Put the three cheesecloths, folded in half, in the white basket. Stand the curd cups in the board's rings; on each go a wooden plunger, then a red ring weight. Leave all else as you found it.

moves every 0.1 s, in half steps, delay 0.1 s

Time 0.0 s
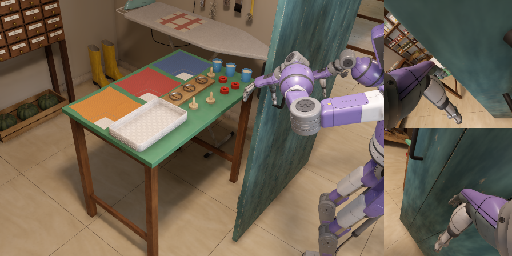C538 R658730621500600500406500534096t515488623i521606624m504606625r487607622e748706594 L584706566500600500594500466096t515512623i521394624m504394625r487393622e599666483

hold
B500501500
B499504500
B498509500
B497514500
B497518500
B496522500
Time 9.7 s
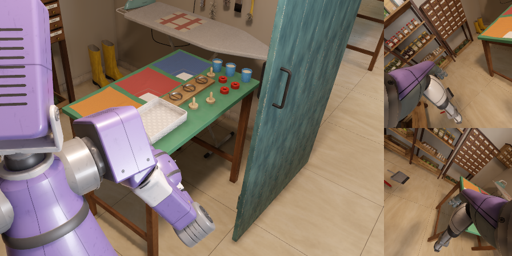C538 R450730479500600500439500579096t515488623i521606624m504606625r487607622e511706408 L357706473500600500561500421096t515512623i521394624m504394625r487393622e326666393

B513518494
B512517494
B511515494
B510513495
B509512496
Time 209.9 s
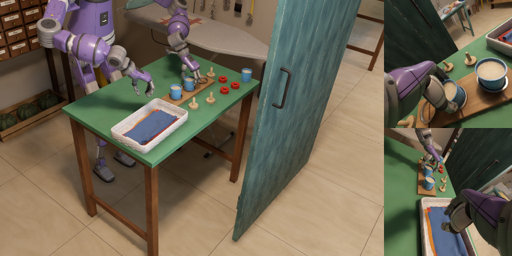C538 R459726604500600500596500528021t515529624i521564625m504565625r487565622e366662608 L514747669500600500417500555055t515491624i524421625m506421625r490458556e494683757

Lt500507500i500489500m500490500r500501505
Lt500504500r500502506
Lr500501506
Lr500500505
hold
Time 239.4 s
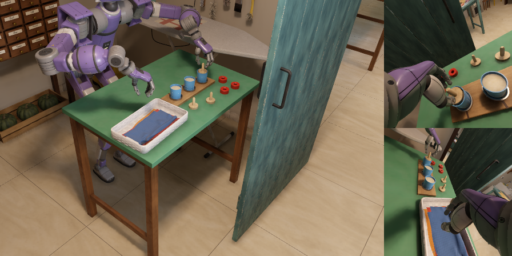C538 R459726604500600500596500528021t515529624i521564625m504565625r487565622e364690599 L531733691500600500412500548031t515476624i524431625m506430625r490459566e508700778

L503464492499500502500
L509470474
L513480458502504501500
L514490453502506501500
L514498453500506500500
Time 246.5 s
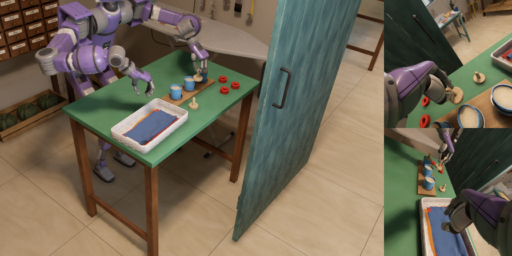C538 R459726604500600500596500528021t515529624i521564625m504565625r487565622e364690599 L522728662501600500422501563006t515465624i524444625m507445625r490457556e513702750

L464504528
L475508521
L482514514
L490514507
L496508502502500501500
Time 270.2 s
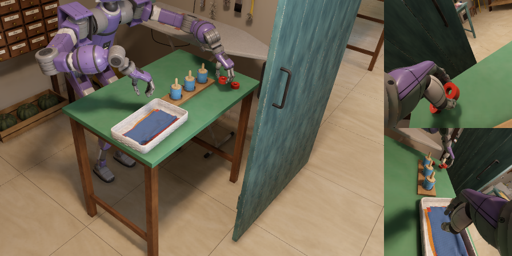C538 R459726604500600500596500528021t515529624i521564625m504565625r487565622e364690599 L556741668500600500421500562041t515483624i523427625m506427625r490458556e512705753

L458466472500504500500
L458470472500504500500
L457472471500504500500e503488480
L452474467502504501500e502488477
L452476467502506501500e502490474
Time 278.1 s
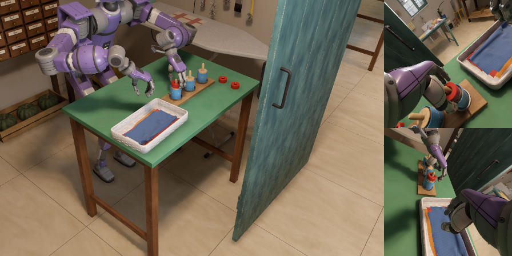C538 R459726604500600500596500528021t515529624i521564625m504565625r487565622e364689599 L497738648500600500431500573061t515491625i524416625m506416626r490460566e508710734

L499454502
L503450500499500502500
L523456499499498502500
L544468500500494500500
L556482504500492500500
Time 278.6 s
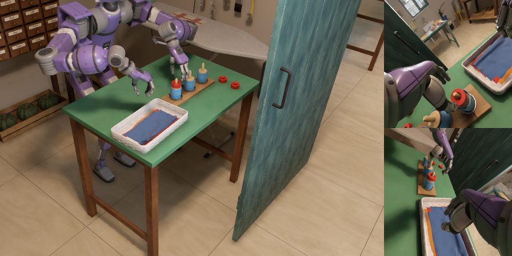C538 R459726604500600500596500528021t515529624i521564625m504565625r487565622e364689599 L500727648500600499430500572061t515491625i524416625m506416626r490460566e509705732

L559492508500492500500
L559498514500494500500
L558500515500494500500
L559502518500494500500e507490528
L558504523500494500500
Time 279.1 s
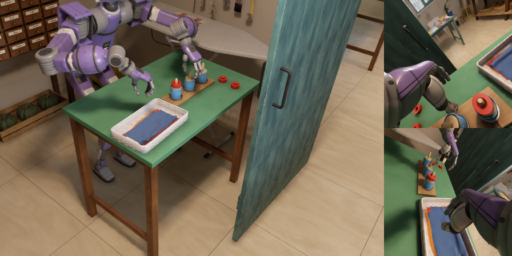C538 R459726604500600500596500528021t515529624i521564625m504565625r487565622e364689599 L514725651499600500426500568061t515491625i524416625m506416626r490460566e511703737

L558502525500492500500
L560502526500492500500
L558502525501494498500
L559504528500494497500
L554504527498492499500
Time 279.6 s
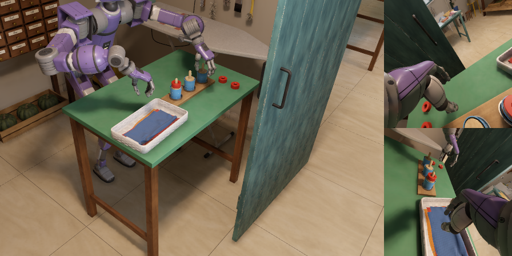C538 R459726604500600500596500528021t515529624i521564625m504565625r487565622e364690599 L531726658499600500422499563061t515491625i524416625m506416626r490460566e512702744

L554504527500492500500
L555506530500494500500
L555508530500494500500
L554512532500494500500e501494523
L554514532500494500500
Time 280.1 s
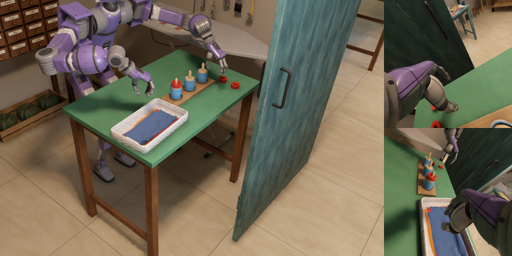C538 R459726604500600500596500528021t515529624i521564625m504565625r487565622e364690599 L545727665499600500419500558061t515491625i524416625m506416626r490460566e513701750

L555516533500494500500
L555518533500492500500
L552520533498492499500
L550524534500494497500
L546526531501494498500
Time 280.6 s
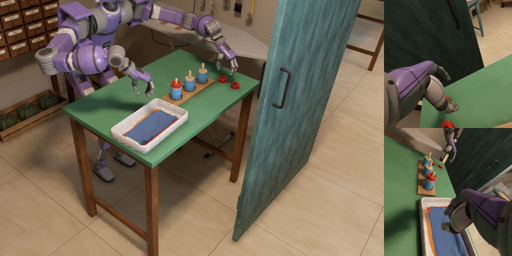C538 R459726604500600500596500528021t515529624i521564625m504565625r487565622e364689599 L561733674499600499415500552061t515491625i524416625m506416626r490460566e513701755

L544528527500494500500
L540528527500494500500
L537532527500494500500
L536540526500494500500
L534548525
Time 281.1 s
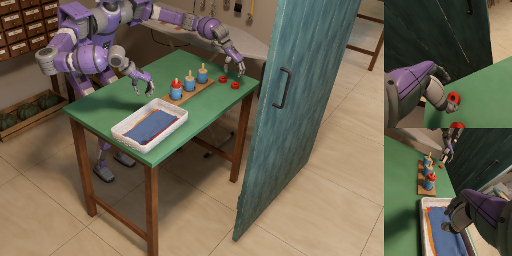C538 R459726604500600500596500528021t515529624i521564625m504565625r487565622e364689599 L572741682499600500412499548061t515491625i524416625m506416626r490460566e512703757

L524554518501496498500e496514502
L515556511500496497500e496514502
L506556505
L502550501
L501538498
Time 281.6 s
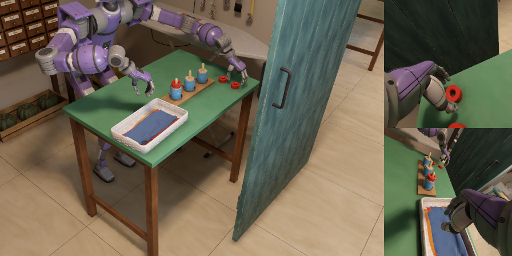C538 R459726604500600500596500528021t515529624i521564625m504565625r487565622e364689599 L577754685500600500411500545061t515491625i524416625m506416626r490460566e511707757

L498528499
L500516500
hold
L500500500
hold
hold
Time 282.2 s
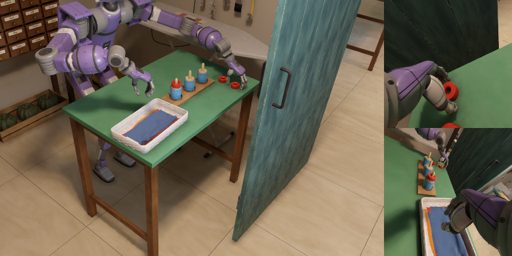C538 R459726604500600500596500528021t515529624i521564625m504565625r487565622e364689599 L577760685500600500411500545061t515491625i524416625m506416626r490460566e510710757

Lt500498500i500503500m500503500
Lt500496500i500505500m500505500
Li500505500m500505500
Lt500496500i500505501m500505500
Lt500496500i500505501m500506500
Lt500496500i500505500m500506500
Lt500496500i500507500m500502500
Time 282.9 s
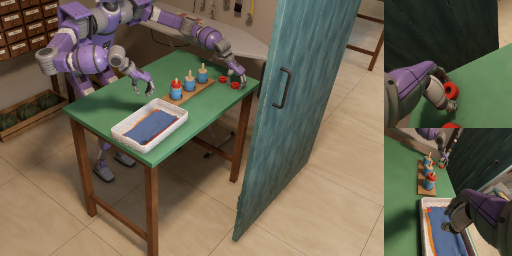C538 R459726604500600500596500528021t515529624i521564625m504565625r487565622e364689599 L577760685500600500411500545049t515486625i524423626m506423626r490460566e510710757

Lt500496499i500507499m500500499
Lt500499500i500501500m500502500
Lt500493499i499503499m500505499r500500499
Lt501487498i499506498m500507498r500500497
Lt501483497i499508498m500508497
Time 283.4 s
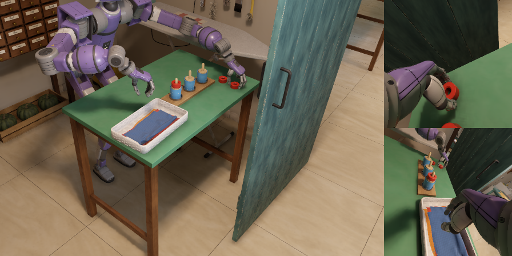C538 R459726604500600500596500528021t515529624i521564625m504565625r487565622e364689599 L577760685500600500411500545044t515484624i524427626m506425626r490460566e510710757

Lr500500497
Lt501483497i499508499m500508498r500500497
hold
Lr500500497
hold
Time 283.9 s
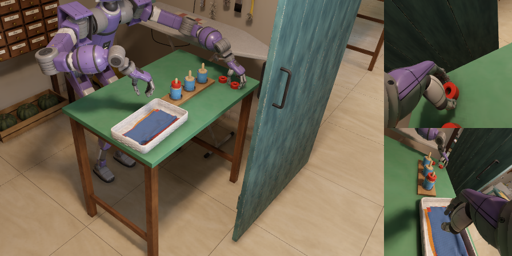C538 R459726604500600500596500528021t515529624i521564625m504565625r487565622e364689599 L577760685500600500411500545041t515483624i524428625m506426625r490460561e510710757

Lr500499497
hold
L500496500
L500484500r500499498
L500468500500498500500
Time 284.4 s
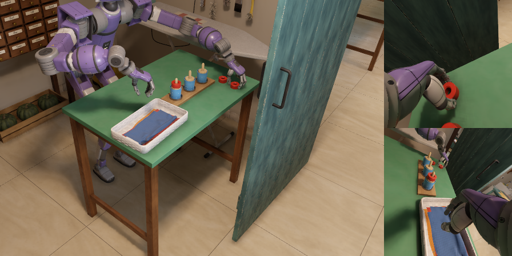C538 R459726604500600500596500528021t515529624i521564625m504565625r487565622e364689599 L576760685500600500411500545041t515483624i524428626m506426625r490459557e510710757

L500452500
L497440498502500501500
L488438493502504501500
L477442488
L467446481500504500500
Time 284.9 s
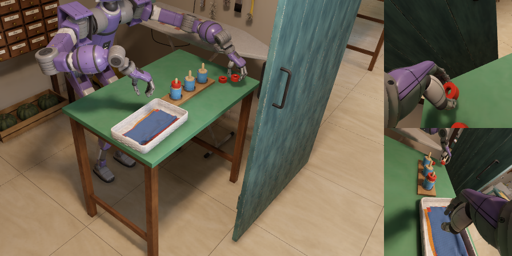C538 R459726603500600500596500528021t515529624i521564625m504565625r487565622e364689599 L575746684500600500411500546041t515483624i524428626m506426625r490458556e511706757

L459450478500506500500e505478506
L455454477500506500500e505482504
L455460477500506500500e503490500
L453466473499506502500e503492492
L451468472499506502500
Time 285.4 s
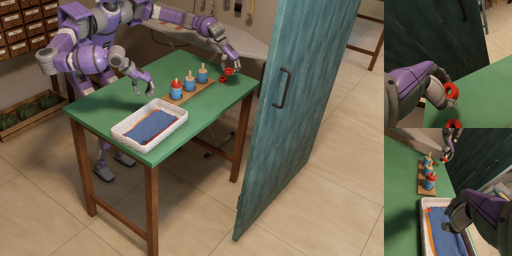C538 R459726604500600500596500528021t515529624i521564625m504565625r487565622e364689599 L565735679500600500413500550041t515483624i524428626m506426625r490458556e512702758

L450470471500506500500
L450472471500506500500
L448476469502506501500
L447478471502506501500
L444482474500506500500
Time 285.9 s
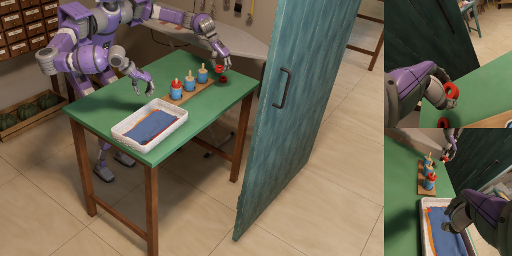C538 R459726604500600500596500528021t515529624i521564625m504565625r487565622e364689599 L550728670500600500416500555041t515483624i524428626m506426625r490458556e513701755

L444486479500506500500
L443490486500506500500
L441492489499506502500
L441494496500506503500e500500503
L438496500502504501500e502494501
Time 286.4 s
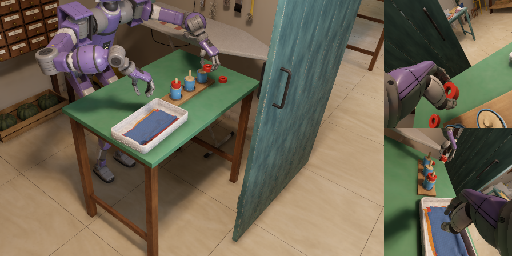C538 R459726604500600500596500528021t515529624i521564625m504565625r487565622e364689599 L534725666500600500419500559041t515483624i524428626m506426625r490458556e513701752

L436496506500504500500
L435496507500504500500
L444500509
L451504509502502501500
L464508508
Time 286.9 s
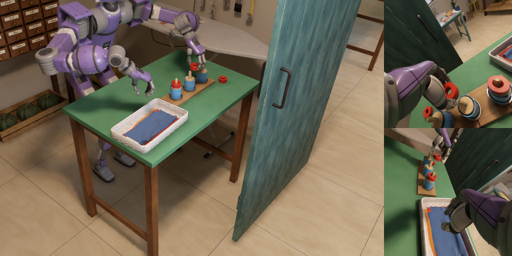C538 R459726604500600500596500528021t515529624i521564625m504565625r487565622e364689599 L519724668500600500421500561041t515483624i524428626m506426625r490458556e513701753

L474508506
L488506503
hold
hold
L500498500
hold
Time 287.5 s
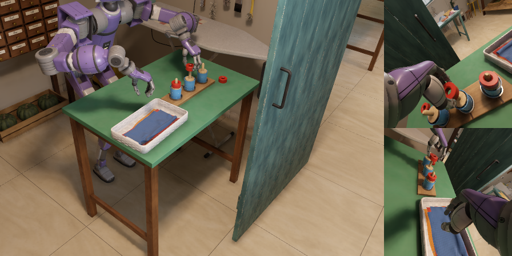C538 R459726604500600500596500528021t515529624i521564625m504565625r487565622e364689599 L514726669500600500421499562041t515483624i524428626m506426625r490458556e512703753

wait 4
L499500502
L499502502
L499504502498502499500
L499506502
L500510503
L499510502
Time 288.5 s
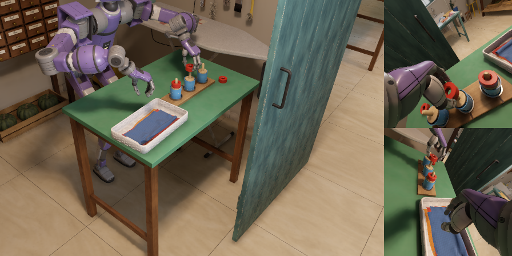C538 R459726603500600500596500528021t515529624i521564625m504565625r487565622e364689599 L513727669500600500422500563041t515483624i524428626m506426625r490458556e512703754

L500508500
L500508500
L500510500
L500508500
L500508500
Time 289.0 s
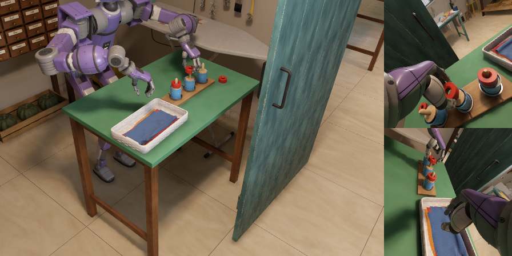C538 R459726603500600500596500528021t515529624i521564625m504565625r487565622e364689599 L513730669500600500422500563041t515483624i524428626m506426625r490458556e512705755

L500510500
L500510500
L500508500
L500508500
L500508500
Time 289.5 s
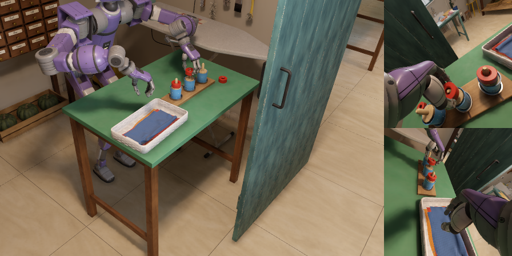C538 R459726604500600500596500528021t515529624i521564625m504565625r487565622e364689599 L513733669500600500422500563041t515483624i524428626m506426625r490458556e511706756

L500510500
L499510502
L499510502
L500508500
L500508500
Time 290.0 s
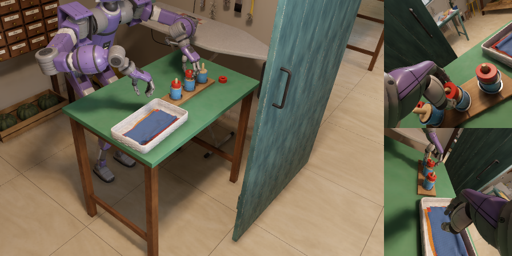C538 R459726604500600500596500528021t515529624i521564625m504565625r487565622e364689599 L513736670500600500422500563041t515483624i524428626m506426625r490458556e511707757

L500510500
L500510500
L500510500
L500508500
L500508500
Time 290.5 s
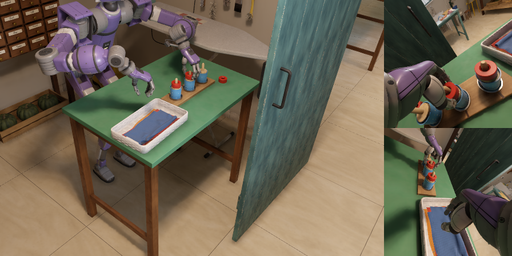C538 R459726604500600500596500528021t515529624i521564625m504565625r487565622e364689599 L513738669500600500422500563041t515483624i524428626m506426625r490458556e510709757

L500506500
L500498500
hold
hold
hold
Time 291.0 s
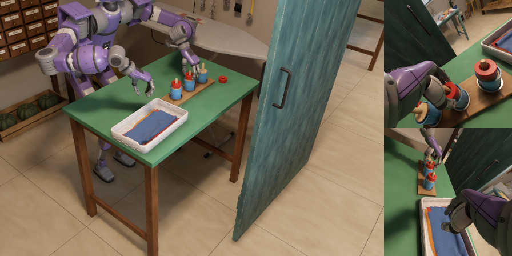C538 R459726604500600500596500528021t515529624i521564625m504565625r487565622e364689599 L513740669500600500422500563041t515483624i524428626m506426625r490458556e510709757

hold
hold
hold
hold
L500500500t501487498i499507499m500507498r500499500
Lt500495500i500503500m500503500
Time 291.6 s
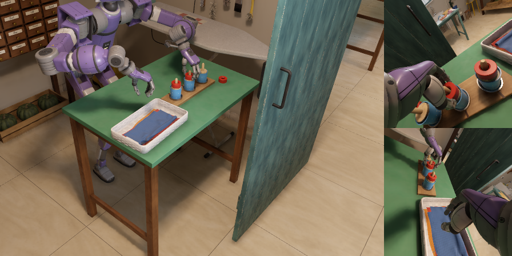C538 R459726604500600500596500528021t515529624i521564625m504565625r487565622e364689599 L513740669500600500422500563041t515483624i524428626m506426625r490458556e510709757

Lt500501500i500499500m500499500r500501500
Lt500501500r500501500
Lt500501500i500498500m500498500
Lt500502500i500497500m500497500
Lt500505500i500494500m500494500r500500501
Lt500507500i500490500m500492500r500501505
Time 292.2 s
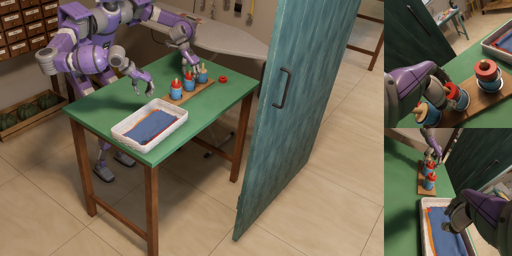C538 R459726604500600500596500528021t515529624i521564625m504565625r487565622e364689599 L513740669500600500422500563047t515486624i524424626m506423625r490458556e510709757

Lt500505500r500502506
Lt500502500r500502506
Lr500500505
Lm500499500r500500504
hold
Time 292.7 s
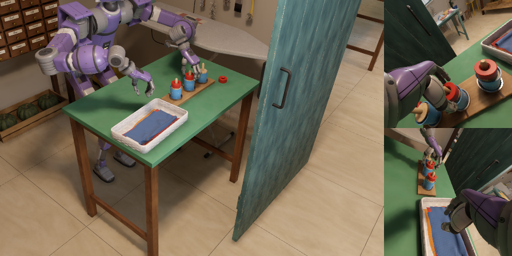C538 R459726604500600500596500528021t515529624i521564625m504565625r487565622e364689599 L513740669500600500422500563060t515491624i524415626m506416625r490460564e510709757

hold
L500484500
L500468500
L500456500
L500452500
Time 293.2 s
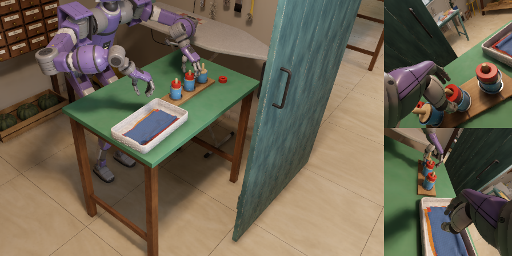C538 R459726604500600500596500528021t515529624i521564625m504565625r487565622e364689599 L514736669500600500422500563061t515491624i524415626m506415625r490460566e511708757

L510454503
L525464506500502500500
L542476511
L553486516500502500500
L553494519500502500500
